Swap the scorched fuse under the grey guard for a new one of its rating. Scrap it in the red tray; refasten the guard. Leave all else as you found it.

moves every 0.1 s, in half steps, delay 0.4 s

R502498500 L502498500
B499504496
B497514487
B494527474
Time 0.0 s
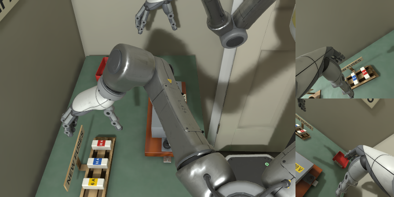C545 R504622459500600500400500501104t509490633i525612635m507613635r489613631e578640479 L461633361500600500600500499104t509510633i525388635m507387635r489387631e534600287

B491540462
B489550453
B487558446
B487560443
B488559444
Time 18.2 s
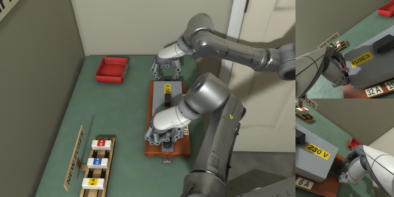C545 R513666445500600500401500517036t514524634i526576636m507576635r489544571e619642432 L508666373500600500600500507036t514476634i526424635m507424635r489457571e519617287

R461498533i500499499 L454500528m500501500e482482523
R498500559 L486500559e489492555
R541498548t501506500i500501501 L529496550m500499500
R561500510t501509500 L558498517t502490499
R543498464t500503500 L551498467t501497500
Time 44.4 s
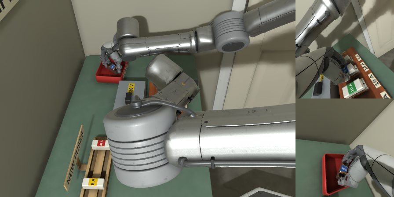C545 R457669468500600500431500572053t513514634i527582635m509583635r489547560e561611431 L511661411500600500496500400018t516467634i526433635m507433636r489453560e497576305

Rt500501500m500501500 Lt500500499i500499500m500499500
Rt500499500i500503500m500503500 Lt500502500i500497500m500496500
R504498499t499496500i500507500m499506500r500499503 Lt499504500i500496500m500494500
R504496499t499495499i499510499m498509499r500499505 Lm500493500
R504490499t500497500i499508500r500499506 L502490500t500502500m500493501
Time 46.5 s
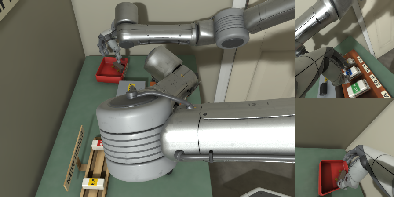C545 R457656468500600500431500572066t512509634i525592635m507592635r489543572e563610435 L510654411500600500495500400030t515473634i525426635m507426635r489457571e496571304

Lt501497500i500505500m500505500
L502502500t501496500i500505500m500506500
L502506500i500505500m500505500
L502508498t501496500i500505500m500506500
L504508497t501496501i500505500m500506500
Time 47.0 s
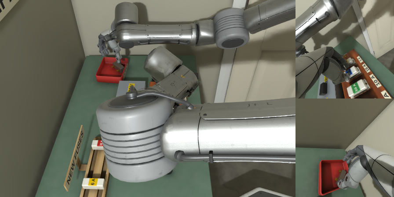C545 R457656468500600500431500572066t512509634i525592635m507592635r489543572e563610435 L510654411500600500495500400016t516466634i525434635m507435636r489457571e496571304

L504508497i500506500m500505500
L504512497t501496500
L501516496t501494499i500501499
L501520494t500496499i499503499m500501500
L501522494t501492497i499505498m500502499r500500498
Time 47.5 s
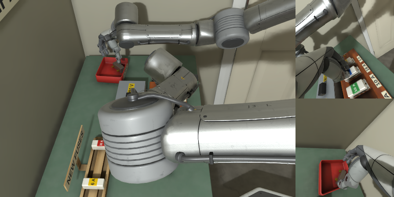C545 R457656468500600500431500572066t512509634i525592635m507592635r489543572e563610435 L510656411500600500495500400002t517461635i526442636m507444635r489457571e496572305

L501522494t501488496i498509497m499505498r500500497
L501524494t501487495i498510496m499505497r500500497
L503526493t501489496r500500497e503508508
L503528491t500491496r500500497e503508508
L502532489t500492497r500500497e505516505
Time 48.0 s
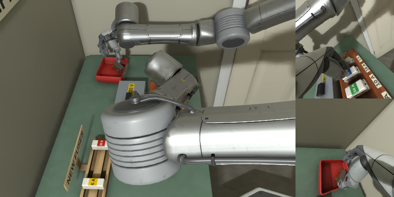C545 R457656468500600500431500572066t512509634i525592635m507592635r489543572e562610435 L510658411500600501495501400000t518456634i526441636m507447635r489457570e497574305

L502538489t500492497r500500497
L502542489t500492497r500499497
L500500500500500500500t500492497r500499497
Lt500492497r500499497
Lt500493497r500499498
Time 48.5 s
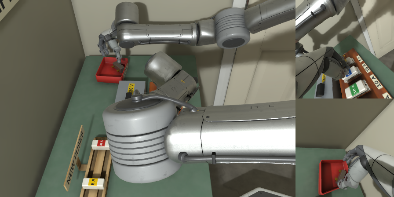C545 R457656468500600500431500572066t512509634i525592635m507592635r489543572e562610435 L510658412500600502495502400000t518452632i527442636m506448634r489457565e497574306

Lt500492497
Lt500492497r500498499
L503502495t500492497
R503498493t500503500i500497500m500497500 L502496498t500493498i498505498m500502499
R507496483500496500500t501506500i500493500m500494500 L502482498500498500500t498504500i500496500m501492501r500501503
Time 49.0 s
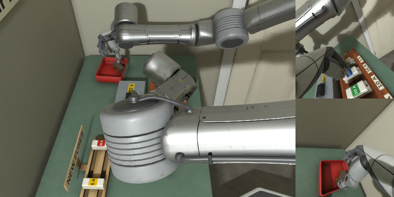C545 R457656468500600500431500572066t512509634i525592635m507592635r489543572e562610435 L510658412501600502495502400000t518452632i526444635m506448634r489455561e497574305

R513490467500490500500t501509500i500490500m500491500 L503466491500494500500t497520501i501483501m501478502r500503507
R520486450500484500500t501504500i500495500m500495500 L503460479500482500500t495527502i501476501m501473502r500502507
R526484437500480500500t501504500i500495500m500495500 L502468465500472500500t496523501i500479500m500479501r500501506
R526484429500476500500t500503500m500497500 L501484449500468500500t498511500i498489499r500500505
R526486427500472500500m500497500 L498496440500466500500
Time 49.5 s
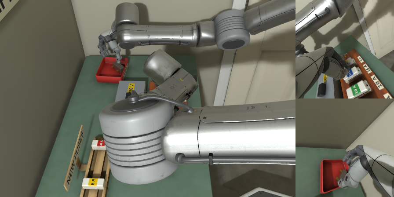C545 R458656466500600500429500571058t512513634i525588635m507588635r489543572e563611435 L510656412500600502496502400000t518453632i526442635m506445634r489454562e496573305

R524490429500470498500t500503500 L498502438500464500500i499500500e508534442
R523492433498470498500t501517497i499491499m500492498r500500498 L498502440500464498500
R525494435498470498500t500501500i500499500m500499500r499500500 L500500443500464498500
R525496435500470500500i500501500m500501500r499500500 L500502443498464500500
R525500435500470500500m500504501r500500501 L499502443498464500500
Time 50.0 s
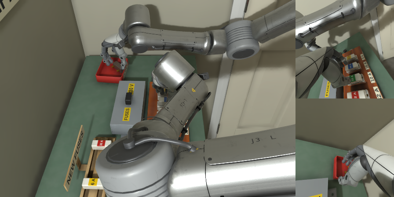C545 R464652449500600501416499554046t513519634i525581635m507581635r489543572e572620433 L510650400500600502523502403043t514479634i525419635m507420635r489456571e497579292

R525502433498470498500 L500502443498464500500
R526504429498470498500e516512499 L500502441500464500500
R526506429498472500500e516512497 L500502439500464500500e514518461
R524508437500478500500e513512494 L499502437498468500500
R520506448500484500500 L500500443498474500500
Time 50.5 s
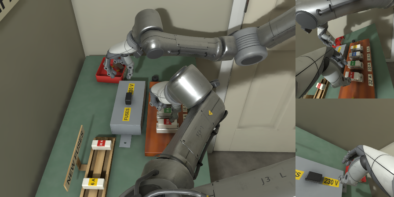C545 R470651431500600501404500529043t514521634i525580635m507580635r489543571e578626432 L509651385500600502554501416043t514479634i525420636m507419635r489456571e500587278

R516506463498488498500 L499502456498480500500
R510502478 L499502472498488500500
R505500491 L502500487
R502500498500500500500
hold
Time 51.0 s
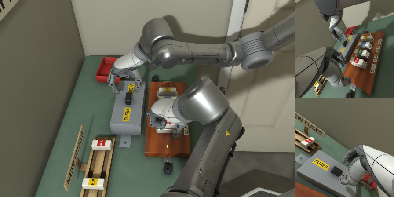C545 R476653415500600501400500509043t514521634i525580635m507580635r489543571e583630431 L508651369500600502576502435043t514479634i525420636m507419635r489456571e505592267

L502500500500500500500
hold
L502498500
R502498502
hold
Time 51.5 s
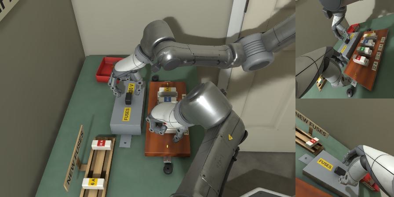C545 R477654413500600500400500507043t514521634i525580635m507580635r489543571e583630430 L508651367500600502578501438043t514479634i525420636m507419635r489456571e506593264

hold
R502498502
hold
Rt500501500m500499500
R502504500t501505500i500496500m500496500 L503500493500496500500
R502510500 L501500484500488500500
R504514499500498500500t501505500i500496500m500496500 L502500473500480500500
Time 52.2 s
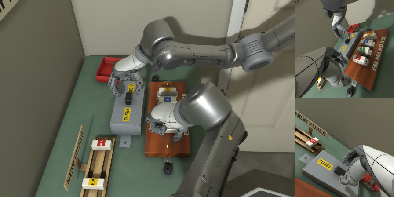C545 R477653413500600500400500507043t514521634i525580635m507580635r489543571e583630430 L508651367500600502578501438043t514479634i525420636m507419635r489456571e506593264

R504516499t501504500i500496500m500496500 L503502469500474500500
R502516500i500496500m500496500 L503502469500472500500
R502516500t501503500i500496500m500496500 L501504471498470500500e510516498
R502514502t501503500i500496500m500496500 L500506474498468500500e509516505
R502512502t501503500i500496500m500496500 L502508477498468500500e512522508
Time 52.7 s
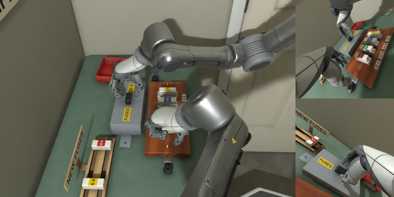C545 R477656413500600500400500507034t515526634i525576635m507576635r489543571e584631430 L508652362500600502585501447043t514479634i525420636m507419635r489456571e507595262

Rt501503500i500496500m500496500 L503510479498468500500e512526510
R502500500t501503500i500496500m500496500 L501510484498468500500e512528512
R502498500t501503500i500496500m500496500 L502512486500468500500e515530516
Rt501503500i500496500m500495500 L502514486500468500500e515528516
Rt500501500i501500500m501500500 L502518487498468500500e516530520
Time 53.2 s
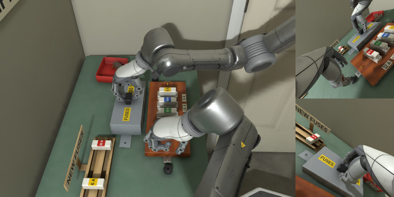C545 R477660413500600500400500507023t515530634i525570635m507570635r489543571e585631430 L508654355500600501596500473043t514479634i525420636m507419635r489456571e511600261

Rt500506498i500498499m500498498r500500499 L502520489498468500500e518532521
R502488500t501515496i499494498m499494497r500500497 L503524493498468500500e520532521
R502476500t502522492i498490496m499490495 L503526495500470500500e520532523
R502454500t502521493r500500497 L502528498500476500500e517526519
R504438499t502520493i498489496m500489496r500500497 L502528498498484500500
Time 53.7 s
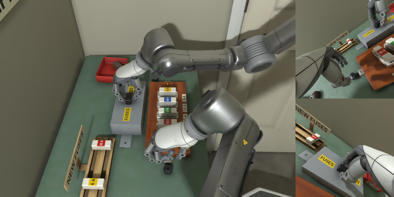C545 R477660413500600500400500507018t516532634i526567635m507566636r489543571e585632429 L508658351500600501600500503043t514479634i525420636m507419635r489456571e515608264

R510426498t502520493r500500497 L502524500498492502500
R522424496t502520493r500500497 L504524499
R543438489t502520493r500501497 L504516499
R564460483t502520493r500501497
R578480479t502520493r500501497
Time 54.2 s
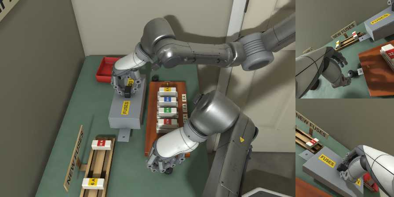C545 R477650413500600500400500507015t516535634i525566635m507566635r489544567e583630431 L508665350500600500597500524043t514479634i525420636m507419635r489456571e520616269

R583492478500498500500t502520493r500501497
R583498478t502520493
R581500478500498498500t502520493r500501499
R570508482t501520493r500501499
R555516487t501520493i499490497
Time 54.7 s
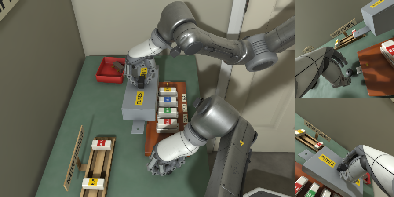C545 R491639409499600500400499507015t516535634i525566635m507565635r489545562e587632432 L508668350500600500597500525043t514479634i525420636m507419635r489456571e521617269

R535526490t501520493
R517534495t501520493
R508534499t501520493
R502528500t501520493
R502518500t501520493
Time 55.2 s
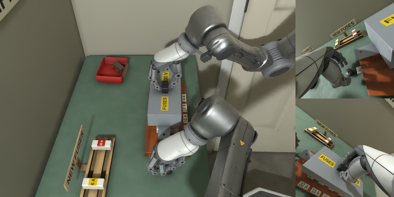C545 R509641405499600500400499505015t516535634i526566635m507565635r489546560e602639431 L508668350500600500597500525043t514479634i525420636m507419635r489456571e521617269

Rt501520493
Rt502520493
Rt502520493
Rt502520493
Rt502520493
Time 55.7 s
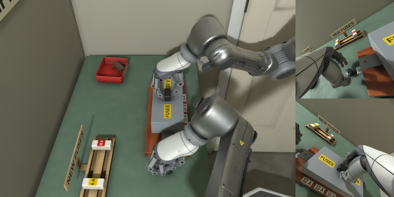C545 R510649405500600500400500505015t516535634i526566635m507566635r489546560e607641430 L508668350500600500597500525043t514479634i525420636m507419635r489456571e521617269

Rt502520493
Rt502520493
Rt502520493 L502498502
Rt502520493
Rt502520493
Rt502520493
Rt502520493
Rt502520493
R502498500t502520493
R502502500t502520493
R502504500500498500500t502520493
R502504500t502520493m499489495
R502504500t502520493
R502506500t502520493
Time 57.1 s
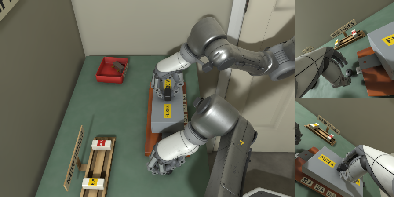C545 R510649405500600500400500505015t516535634i526566635m507566635r489546560e607641430 L508668351500600500597500524043t514479634i525420636m507419635r489456571e521617269

R502508500t502520493
R502508500t502520493
R502510500t502520493
R502510500t502520493
R502508500t502520493
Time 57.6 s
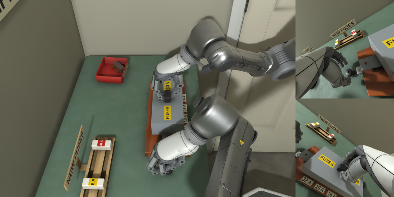C545 R510651405500600500400500504015t516535634i526566635m507565635r489546560e608641430 L508668351500600500597500524043t514479634i525420636m507419635r489456571e521617269

R502506500t502520493
R502506500t502520493
Rt502520493
Rt502521493
R502500500t502520493 L500500502
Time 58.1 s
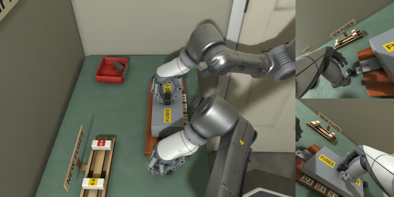C545 R510654405500600500400500504015t516535634i526566635m507565635r489546560e610641430 L508668351500600500597500525043t514479634i525420636m507419635r489456571e521617269

Rt502521493
Rt501513496i499494498m499494497
Rt500502500i500499500m500499500
Rt500499500i500501500m500501500
hold
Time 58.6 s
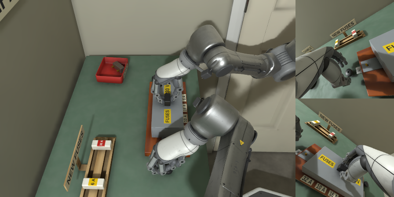C545 R510655405500600500400500504015t516535634i526565635m507565635r489546560e610642430 L508668351500600500597500524043t514479634i525420636m507419635r489456571e521617269

Rt500499500i500501500m500501500
Ri500501500m500501500
R502498500t499496500i500504500m500504500
Rt499492500i500508500m500509500r500498504
R502492500t498490500i500511500m500511500r500499506
R503482504t499492500i500509500m500510500r500499506
R503476516500502500500r500499506
R505478540500506500500i500503500r500499505e498490527
R503484566500510500500r500499504
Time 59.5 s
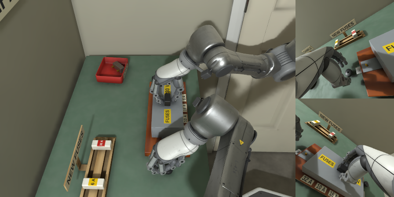C545 R510655405500600500400500504030t515527634i526573635m507573635r489545562e610642429 L508668351500600500597500524043t514479634i525420636m507419635r489456571e521617270

R499490591500516500500
R491494605500520500500r500500501
R480498607500522500500r500500501
R471502606502522502500
R469506605502522502500
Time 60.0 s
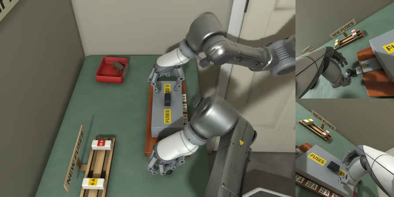C545 R510650415500600500400500510043t514521634i526581635m507581635r489544570e610640434 L508668351500600500597500524043t514479634i525420636m507419635r489456571e521617270

R472518596502520502500
R477544579500514502500
R485560555500508502500
R494560527
R501550506502502500500
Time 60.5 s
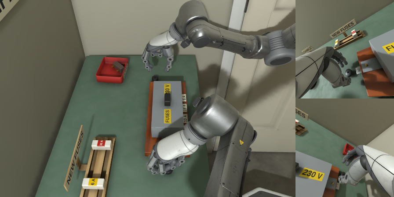C545 R503651444500600500404500529044t514521634i526581635m507581635r489544571e608636442 L508668351500600500597500525043t514479634i525420636m507419635r489456571e521617270

R501538496
R501524496 L502498498
R502512498
hold
hold
